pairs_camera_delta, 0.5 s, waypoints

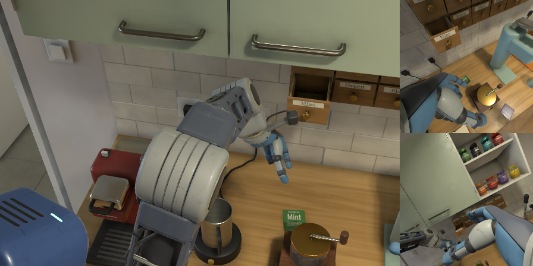R 283 116 672, -67 -38 64, 71 -59 39, 81, tips 13 -10 103, 18 89 104, 3 90 105, -11 90 102. L 179 78 1080, 39 90 17, -25 28 -93, 47, tips 13 2 104, 13 -80 104, 5 -37 63, -9 -34 56. Camera 1210, -5 -72 -70

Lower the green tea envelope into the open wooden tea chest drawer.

R: position x=+0 y=+0 z=+0 rotation rx=+0.0 ry=+0.0 rz=-0.1 | L: position x=+16 y=+66 z=+148 rotation rx=+1.4 ry=+26.1 rz=+18.8 grip=+1 thumb thumb_x=+0 thumb_y=+0 thumb_z=+0 middle middle_x=+0 middle_y=+0 middle_z=+0 ring ring_x=+0 ring_y=+0 ring_z=+0
